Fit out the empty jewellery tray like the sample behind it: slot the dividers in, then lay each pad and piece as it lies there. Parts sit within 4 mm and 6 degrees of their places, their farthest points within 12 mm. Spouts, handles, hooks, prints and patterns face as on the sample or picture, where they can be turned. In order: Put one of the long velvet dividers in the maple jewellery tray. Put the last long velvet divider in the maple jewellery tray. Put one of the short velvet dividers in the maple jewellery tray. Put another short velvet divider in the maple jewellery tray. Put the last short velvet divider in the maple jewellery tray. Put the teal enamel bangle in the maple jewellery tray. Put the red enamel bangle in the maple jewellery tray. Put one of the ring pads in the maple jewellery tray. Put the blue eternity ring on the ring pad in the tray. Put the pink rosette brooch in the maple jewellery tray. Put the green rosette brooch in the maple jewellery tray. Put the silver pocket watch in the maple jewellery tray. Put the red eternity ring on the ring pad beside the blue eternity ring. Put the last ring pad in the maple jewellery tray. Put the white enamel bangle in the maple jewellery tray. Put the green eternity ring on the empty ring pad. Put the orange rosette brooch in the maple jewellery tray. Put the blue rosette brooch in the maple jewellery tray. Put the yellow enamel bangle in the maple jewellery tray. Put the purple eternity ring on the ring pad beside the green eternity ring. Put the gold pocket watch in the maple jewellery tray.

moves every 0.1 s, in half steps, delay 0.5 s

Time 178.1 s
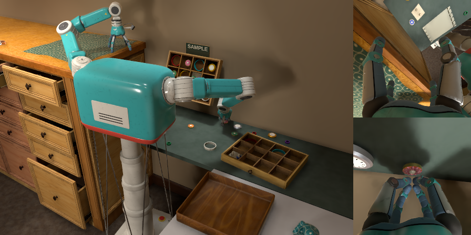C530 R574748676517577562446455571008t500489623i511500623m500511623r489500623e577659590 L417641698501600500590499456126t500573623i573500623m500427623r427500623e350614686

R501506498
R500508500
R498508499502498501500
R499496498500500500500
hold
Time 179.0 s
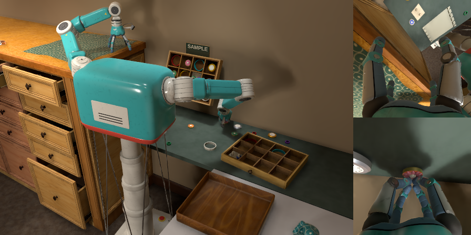C530 R574749676517576562446455571008t500490623i510500622m500511623r489500623e577661589 L416641698501600500590499456126t500573623i573500623m500427623r427500623e350614686

hold
R498500499501498502500
R498502499
R501504498
R499504496
R499504489i501500501
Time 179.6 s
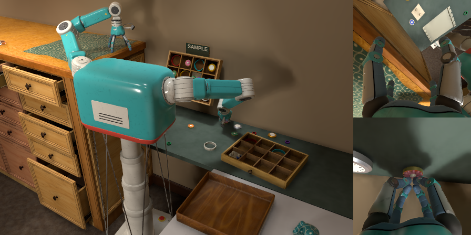C530 R574749676517577562446455571008t500489623i510500623m500511623r489500623e577661590 L417641698501600500590499456126t500573623i573500623m500427623r427500623e350614686

R497504480
R499504468t500498501
R499504462
R497504460t500497502i503500502
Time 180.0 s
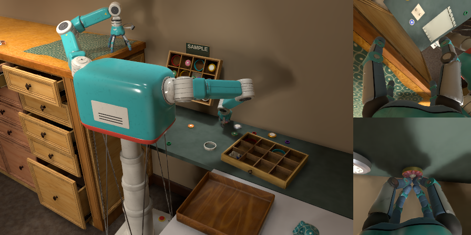C530 R574749676516576563446454570007t500490622i510500622m500511623r489500623e577661589 L416641698501600500590499456126t500573623i573500623m500427623r427500623e350614686

R496504457
R498506458
R497506460
R499504462t500496502i504500502
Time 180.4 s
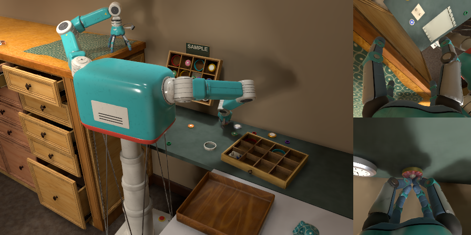C530 R573749671516576563445454570007t500491622i509500622m500511623r489500623e579661585 L416641698501600500590499456126t500573623i573500623m500427623r427500623e350614686

R498504470
R499504483
Rt500495502i505500502
R500504494
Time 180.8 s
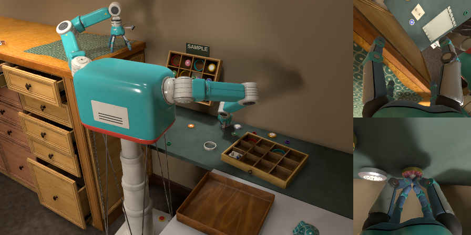C530 R573749663516576563445454570007t500491623i509500623m500511623r489500623e581662578 L416641698501600500590499456126t500573623i573500623m500427623r427500623e350614686

Ri505500501
R500500494t500489502i511500501m500505500r494500501
R500482494t500478501i521500500m500514500r486500501
R501462496494500500500t500470499i531500498m500521500r479500500
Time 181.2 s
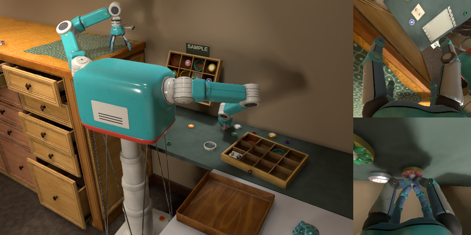C530 R572749660516576563445454570007t500490623i510500623m500511623r489500623e582661575 L416641698501600500590499456126t500573623i573500623m500427623r427500623e350614686

R501448498484500504500i518500499
R499450498473500507500t500494499i507500500
R499464498466502509500t500503500i498500501r495500500
R501478498464502508500t500506501
R501488496464502508500i498500500
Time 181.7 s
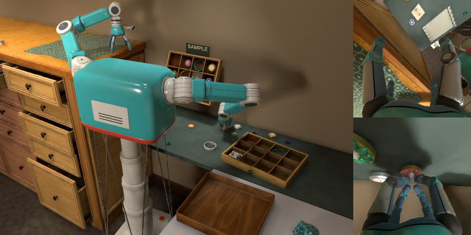C530 R572747659516577562446454571028t500476624i522500624m500518623r482500623e582657575 L417641698501600500590499456126t500573623i573500623m500427623r427500623e350614686

R499494496464502510500
R497498497462502510500
R497504497464502510500
R497510497466502509500
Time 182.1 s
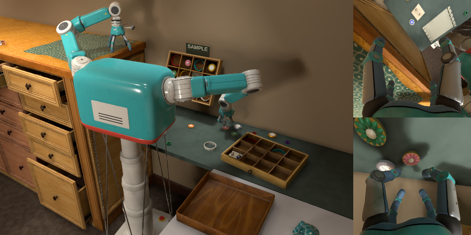C530 R572739659512588545448467579054t500465623i534500623m500532623r468500623e581642585 L416641698501600500590499456126t500573623i573500623m500427623r427500623e350614686

R497520497471500508500
R496526499479500507500
R497528497489500503500e488528521
R499516498e492512514
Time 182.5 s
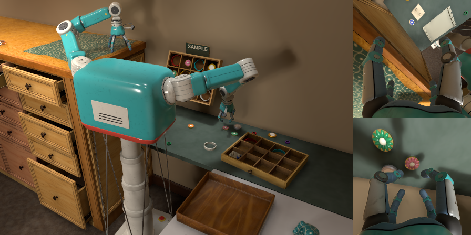C530 R572738658506598519451486586052t500467623i533500623m500533623r468500623e576639595 L416641698501600500590499456126t500573623i573500623m500427623r427500623e350614686

R501504498
hold
R499500498
hold
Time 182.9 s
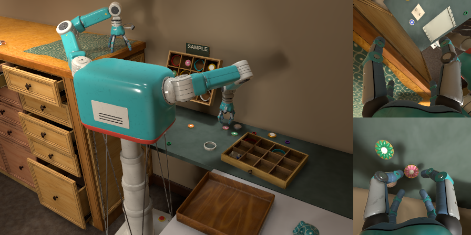C530 R572744657500600500452500588052t500467623i533500623m500533623r468500623e573645601 L416641699501600500590499456126t500573623i573500623m500427623r427500623e350614686

hold
hold
R499516496500508500500
R500534492500512500500
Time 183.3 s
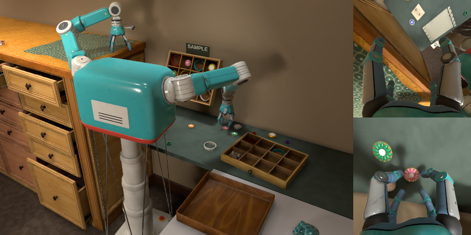C530 R572745657500600500452500588052t500467623i533500623m500533623r468500623e573646602 L416641698501600500590499456126t500573623i573500623m500427623r427500623e350614686

R500536494500508500500
R501528496
R501514498
R499502498
hold
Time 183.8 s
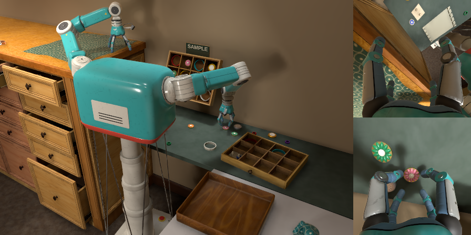C530 R571748657500600500455500589052t500467623i533500623m500533623r468500623e572648602 L416641698501600500590499456126t500573623i573500623m500427623r427500623e350614686

hold
Rt500506500i495500500m500495500r504500500
R499500498
Rt500506500i495500500r504500500
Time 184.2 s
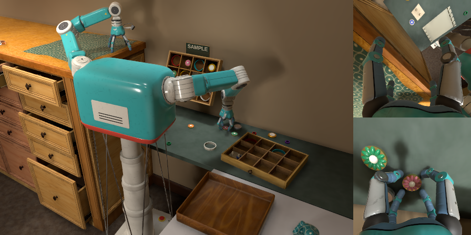C530 R572753656500600500457500590051t500467623i533500623m500532623r468500623e572651603 L416641698501600500590499456126t500573623i573500623m500427623r427500623e350614686

Rt500506500i495500500m500495500r504500500
Rt500506500i495500500m500495500r504500500
Rt500506500i495500500m500495500r504500500
Rt500506500i495500500m500495500r504500500
Rt500501499i500500499m500500499r504500500
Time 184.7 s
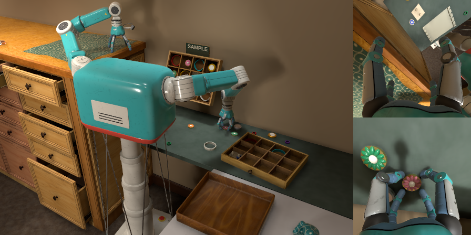C530 R572753656500600500457500590044t500472623i529500623m500529623r471500623e572651603 L416641698501600500590499456126t500573623i573500623m500427623r427500623e350614686

Rt500504499i497500499m500497499r502500500
Rt500508496i490500496m500491496r507500497
Rt500512495i484500494m500485495r512500495
Rt500513495i483500493m500483494r515500494
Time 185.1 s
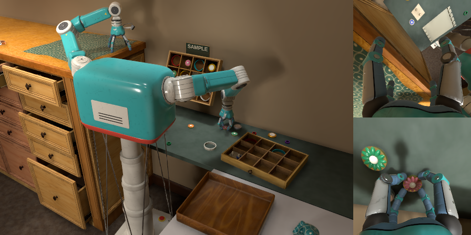C530 R572753656500600500457500590036t500476624i525500624m500526623r474500623e572651603 L416641698501600500590499456126t500573623i573500623m500427623r427500623e350614686

Rt500512495r514500494
Rm500484494
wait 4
R501482498
R501462496
R507438490502502501500e516454482
R515426477500506500500e522444469
R534438454500510500500e527452450
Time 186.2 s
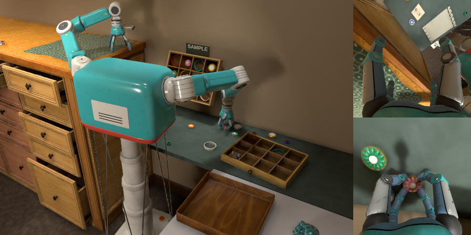C530 R572753656500600500457500590033t500478623i523500623m500525623r476500622e571651603 L416641698501600500590499456126t500573623i573500623m500427623r427500623e350614686

R553460432500512500500e529460436
R561482418499514502500
R561490418499514502500
R561494418500514500500
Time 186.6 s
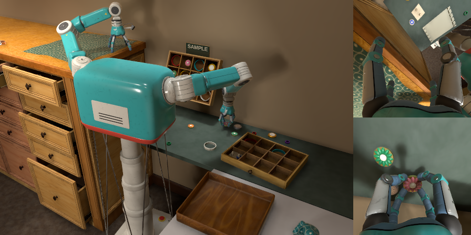C530 R573742654500600500459500591033t500478623i523500623m500525623r476500622e575642598 L416641699501600500590499456126t500573623i573500623m500427623r427500623e350614686

R562498416500516500500
R563498418500516500500e512494437
R563498418500514500500e508492444
R563498418500514500500
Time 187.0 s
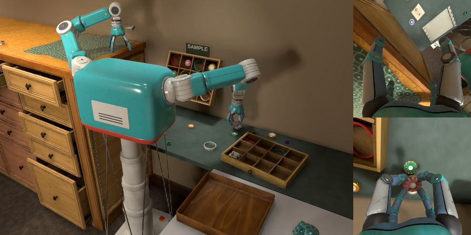C530 R586737638500600500468500595033t500478623i523500623m500525623r476500622e581636583 L417641698501600500590499456126t500573623i573500623m500427623r427500623e350614686

R561500418500516500500
R557502425500514500500
R551504433501512498500
R537510450498510499500
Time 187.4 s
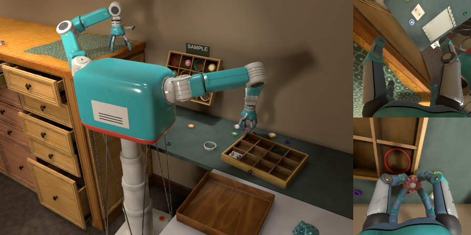C530 R600737620500600500479500598033t500478623i523500623m500525623r476500622e584635569 L417641698501600500590499456126t500573623i573500623m500427623r427500623e350614686

R523514469500506500500
R510510486
hold
R498498499
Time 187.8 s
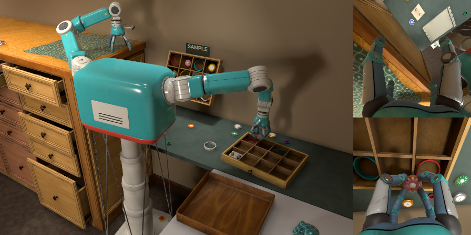C530 R612738603500600500490500599033t500478623i523500623m500525623r476500622e584635558 L417641698501600500590499456126t500573623i573500623m500427623r427500623e350614686

hold
hold
hold
hold
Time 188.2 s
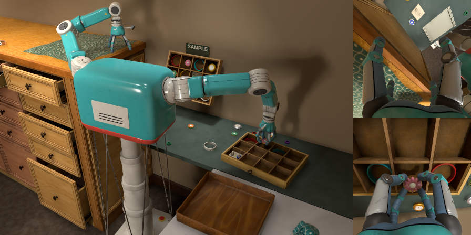C530 R616740599500600500492500600033t500478623i523500623m500525623r476500622e584637557 L417641698501600500590499456126t500573623i573500623m500427623r427500623e350614686

R501500498
R501504496
R499508496
R499508496
R499508496
R499508498
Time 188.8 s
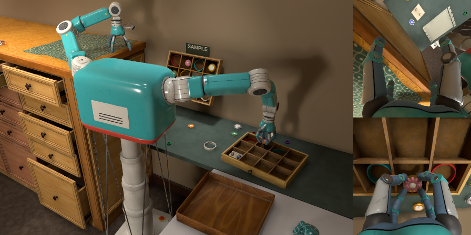C530 R615741599500600500492500600033t500478623i523500623m500525623r476500622e584637557 L416641698501600500590499456126t500573623i573500623m500427623r427500623e350614686

R499508498
R501508498
R501510498i485501494m501484494r514501494e500502515
R498510499e500504513
